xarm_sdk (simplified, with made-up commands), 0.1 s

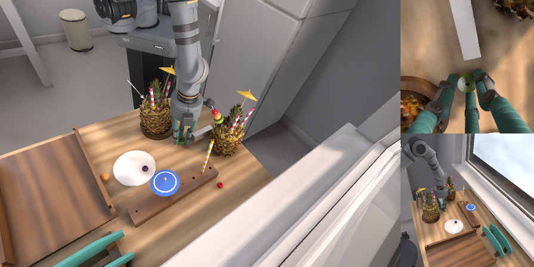R 431 269 22, 5 0 -100, 26 97 1, 30. Base. Camera 901 320 638, -64 2 -77, -15 98 15
arm.set_servo_cartesian([430.7, 269.1, 21.9, 179.5, 2.7, 165.1])
arm.set_gripper_position(202)
base.move(0.0, 0.0, 0.0)

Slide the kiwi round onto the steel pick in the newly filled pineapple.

arm.set_servo_cartesian([429.8, 269.1, 35.7, 179.5, 2.7, 165.1])
arm.set_gripper_position(199)
base.move(0.2, -0.1, 0.0)
